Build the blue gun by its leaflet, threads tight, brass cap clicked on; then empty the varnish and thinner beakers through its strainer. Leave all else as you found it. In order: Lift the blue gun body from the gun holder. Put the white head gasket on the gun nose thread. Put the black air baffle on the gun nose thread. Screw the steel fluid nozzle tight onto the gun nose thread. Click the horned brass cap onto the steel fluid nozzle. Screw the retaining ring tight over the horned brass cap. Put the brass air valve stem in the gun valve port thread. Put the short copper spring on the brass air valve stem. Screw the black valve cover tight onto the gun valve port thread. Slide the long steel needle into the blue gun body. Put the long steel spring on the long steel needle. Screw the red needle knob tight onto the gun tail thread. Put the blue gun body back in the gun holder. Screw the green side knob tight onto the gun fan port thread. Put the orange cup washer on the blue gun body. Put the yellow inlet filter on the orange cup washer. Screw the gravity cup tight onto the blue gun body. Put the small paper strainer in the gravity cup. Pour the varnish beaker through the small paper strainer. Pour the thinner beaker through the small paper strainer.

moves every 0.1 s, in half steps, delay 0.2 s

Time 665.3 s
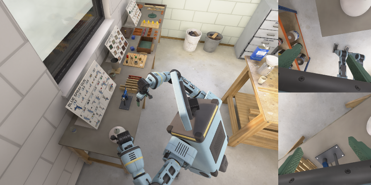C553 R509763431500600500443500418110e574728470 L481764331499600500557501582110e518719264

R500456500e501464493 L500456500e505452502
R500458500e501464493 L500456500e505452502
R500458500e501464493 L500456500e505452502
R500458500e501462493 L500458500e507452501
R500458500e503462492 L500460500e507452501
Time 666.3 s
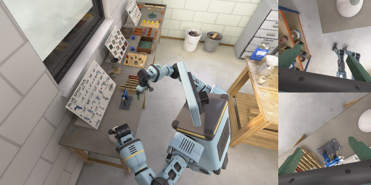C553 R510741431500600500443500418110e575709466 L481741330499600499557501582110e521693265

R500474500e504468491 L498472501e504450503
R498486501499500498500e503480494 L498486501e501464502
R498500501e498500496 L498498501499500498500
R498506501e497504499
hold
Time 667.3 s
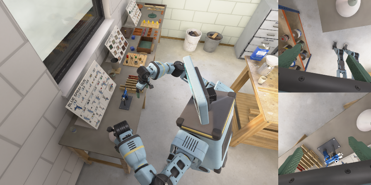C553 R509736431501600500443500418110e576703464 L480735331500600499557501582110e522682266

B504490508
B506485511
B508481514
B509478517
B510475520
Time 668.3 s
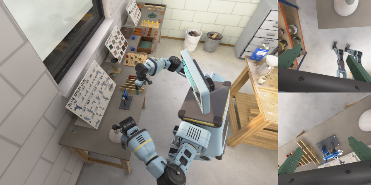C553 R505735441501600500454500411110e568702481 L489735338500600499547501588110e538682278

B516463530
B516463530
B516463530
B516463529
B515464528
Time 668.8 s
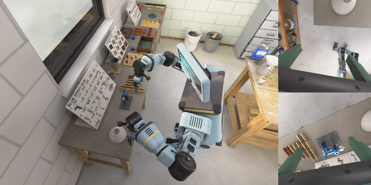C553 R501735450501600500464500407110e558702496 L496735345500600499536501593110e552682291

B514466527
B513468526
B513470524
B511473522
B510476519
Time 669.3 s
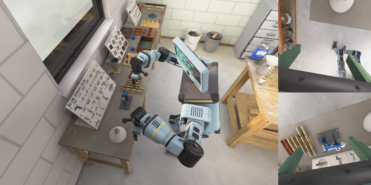C553 R496735457501600500474500404110e549702509 L502735352500600499527501596110e563682304

B509479516
B507483513
B505487510
B503491507
B502495504
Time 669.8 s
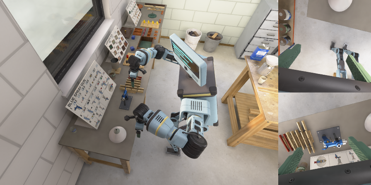C553 R493735461501600500479500402110e542702516 L505735357500600499521501598110e568682312

hold
hold
hold
hold
hold
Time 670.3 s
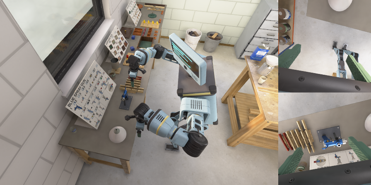C553 R493735461501600500480500402110e542702517 L506735357501600499521501598110e569682313

R508532489489500492460e498508510 L507506474505494502500
R516562478481500485460e497528520 L513512448512486501500
R517560476481500485460 L515520451513488500500
R514542479485500488460 L512522467513492500500
R513538486487502489460 L511524474513494500500
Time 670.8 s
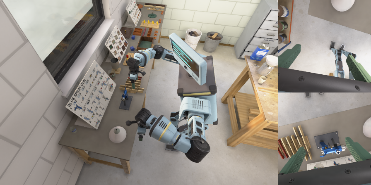C553 R495745457509599490479492402082e541707520 L508737349499600506514494599110e574692306

R513534486488502490473 L511524474512494501500
R516540483485502488500 L509532482513496500500e513564482
R526554475480502483500 L504550503521502496500e515536490
R534564471476504479500 L500560525525510496500e503536494
R537562467472506476500 L488556556521520498500
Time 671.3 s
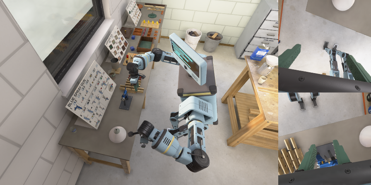C553 R500757453520595476476481405040e540719523 L510747345500598521510479597110e578710300

R538560465472508476500 L480548578515528499500e420622515
R538554465474510475500 L477532586508532498500e396636538
R538548465475510477500 L477512586501534502500e396598552
R539540466473510478500 L480500583494532505500e407548555
R542540467472512476500 L482492579488532506500e415518553
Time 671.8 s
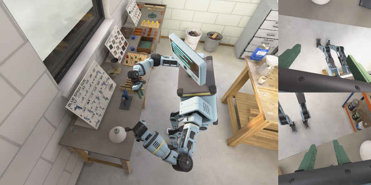C553 R512773442538577449461463415040e542737527 L505757366509595531537468587110e558736306

R540532464473512478500 L483482567482530509500e420494555
R537530463475514477500 L487480557479528511500e435482548
R532524463475516477500 L488476547477524512500e443472546
R531520464476516479500 L488474538477522512500e452458538
R527514466474518480500 L489474526479518511500e468448526
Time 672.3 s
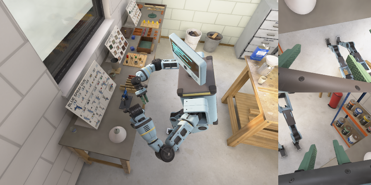C553 R522781432544553427442455432040e548755530 L501752383505599511561488579110e538735320

R523512466474518480500 L492478515482512509500e481452516
R516508467476520481500 L497486506e491474509
R515506468476522481500 L498498501496502502500e498492501
R508502469476524481500
R503500471477524482500
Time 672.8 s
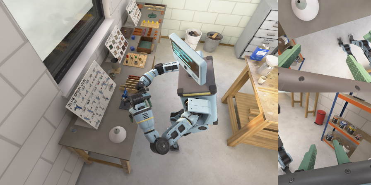C553 R527783424537529412424454453040e557770531 L499748386500600500567500574110e533726325

R498498474478526484500
R492498475479526486500
R486496478479528486500
R481494481482530487500e531532495
R477494485483532489500e529528496
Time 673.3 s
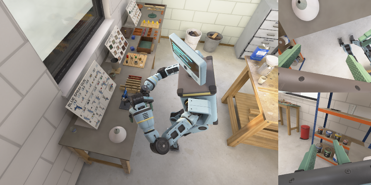C553 R525783416514503401409462486040e566783530 L499748386500600500567500574110e533726325

R473496487484532490500e531530491
R469498492486532489500
R466496495488534490500
R462496500488534490500
R459496503489534492500
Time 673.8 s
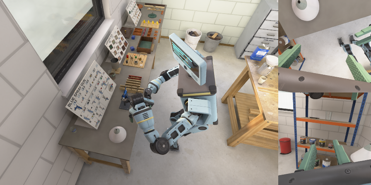C553 R516781414483491402406471519040e574790528 L499748386500600500567500574110e533726325

R459498508492536493500
R459500512492538493500
R459502517495538494500
R458500519495536494500
R457502525497536495500
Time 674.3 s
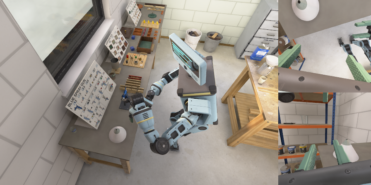C553 R506781416454486413415479548040e579794526 L499748386500600500567500574110e533726325

R457506527499536494500
R460504532499538494500
R464506535501538493500
R466506538501536493500
R468508542503536492500
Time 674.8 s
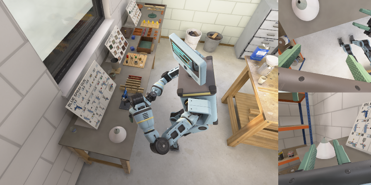C553 R494783425424490436438484577040e575791527 L499748386500600500567500574110e533726325

R470510543503538492500e506510486
R474510545505538493500e509512482
R479512547504536491500
R483510549504536491500
R487512549505536488500
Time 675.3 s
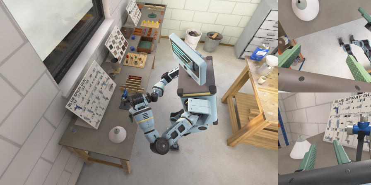C553 R487785436407497462463485592040e576793524 L499748386500600500567500574110e533726325

R491514552505536488500
R495514555505536488500
R500516552506534486500
R506516551506534486500
R509516552506534486500
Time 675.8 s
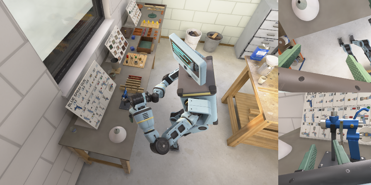C553 R485789450401510495493482598040e579796519 L499748386500600500567500574110e533726325

R515518551507534483500
R516518548505530484500
R509516538504524487500
R497512529502516490500
R485510519502508495500
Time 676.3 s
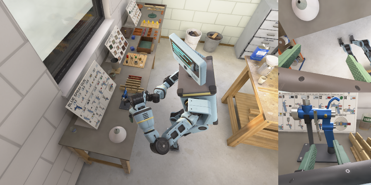C553 R488794464406524524518476595040e581798514 L499748386500600500567500574110e533726325

R480506510
R487504505
hold
hold
R498500501
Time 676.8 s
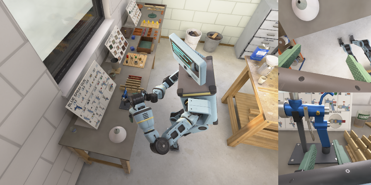C553 R485795466407525526520475595040e580797513 L499748386500600500567500574110e533726325

R486504503
R471510506497500499500
R465510507496500497500 L500500500
R466510509
R469510509
R467510510
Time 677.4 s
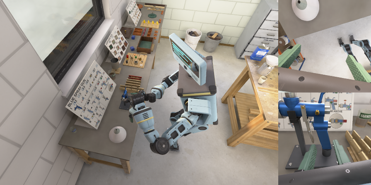C553 R479797467407527526520476595040e577795513 L499748386500600500567500574110e533726325

R464510510
R466510509
R471508509
R475508508
R487504505
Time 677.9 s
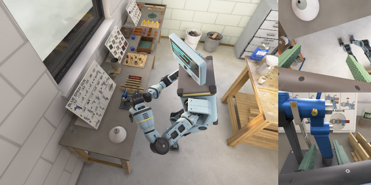C553 R469800470407527526520476595040e573793512 L499748386500600500567500574110e533726325

R496500500
hold
hold
R500500500500500500460
hold
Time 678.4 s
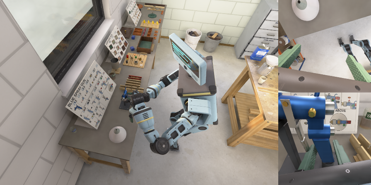C553 R467801470407527526520476595040e572792512 L499748386500600500567500574110e533726325

hold
hold
R500498500
R500486500
R500472500
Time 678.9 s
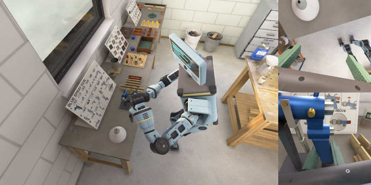C553 R467801470407527526520476595029e572792512 L499748386500600500567500574110e533726325

R500462500
R500464500
R500464500
R502462499496500502500
R505456497488492502500
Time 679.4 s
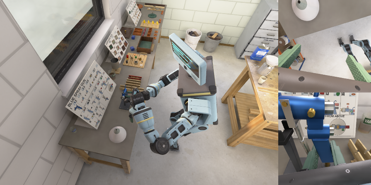C553 R467792470407527526520476595029e570791512 L499748386500600500567500574110e533726325

R509450495477482503500
R515448494471476504500
R520450494470476502500
R524450494471478501500
R527452495470478500500
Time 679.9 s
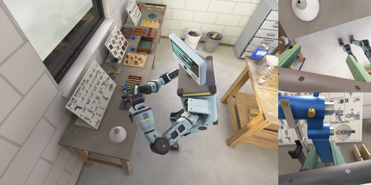C553 R471778469404529503502499600029e572790521 L499748386500600500567500574110e533726325

R529452494470476498500
R529454496471476497500
R529454496471476497500
R531454495470476495500
R533452494471478492500
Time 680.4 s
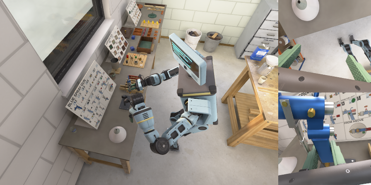C553 R479766468408528474481526595029e575789532 L499748386500600500567500574110e533726325

R534452496471478492500
R536456495473476491500
R540460495472476490500
R546462497474476489500
R548468497476476488500
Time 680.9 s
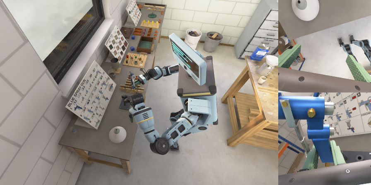C553 R488755466417526450467550580029e576784542 L499748386500600500567500574110e533726325

R551472498475474486500e521488536
R554478499475474486500
R558488499477476485500
R560494498477474482500
R558500499479474482500
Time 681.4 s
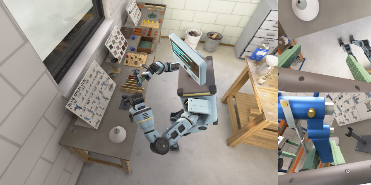C553 R503748466435521427459571557029e583781552 L499748386500600500567500574110e533726325

R559506501479474482500e539498527
R559510501480474483500e541504519
R559514501482474482500e540504515
R559518501483472480500e537506510
R558522499484472479500
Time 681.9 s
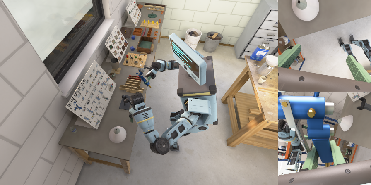C553 R521750467461514409463588529028e593780560 L499748386500600500567500574110e533726325

R556524500484472479500
R553524502487474480500
R542522503492478484500
R530516500494484489500
R517510498496490493500
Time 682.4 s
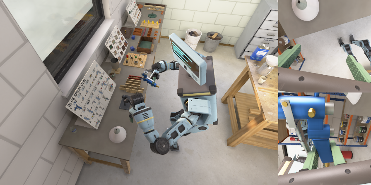C553 R534755467483508402474596512028e602783560 L499748386500600500567500574110e533726325

hold
R500500500
R500500500501500502500
R500500500
hold
B500498500
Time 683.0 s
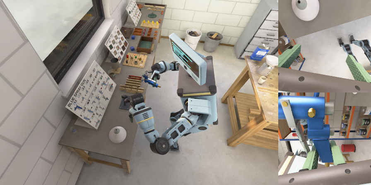C553 R536756467487506401477597509028e603784559 L499748386500600500567500574110e533726325

B501495500
B501493500
B501492500
B501490500
B501488500
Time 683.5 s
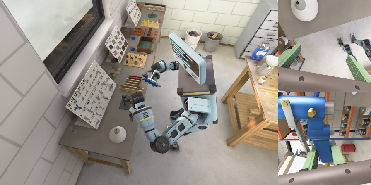C553 R536756470487507401477597509028e603784562 L499748389500600500567500574110e533726327

B502486501
B502485501
B502483500
R500498500 B502481500
B503479500
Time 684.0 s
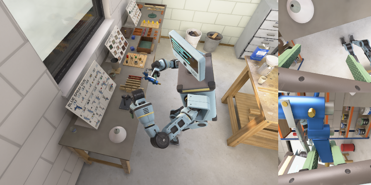C553 R536756477487507401477597509028e603784570 L500748396500600500567500574110e534726335

B503478500
B503477501
B503475501
B503473501
B503472500
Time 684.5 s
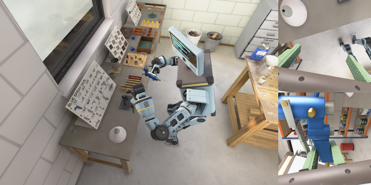C553 R537756489488507401477597509028e604784582 L501748408500600500567500574110e535726347

B504471500
B504470500
B504469501
B504467501
B504466501
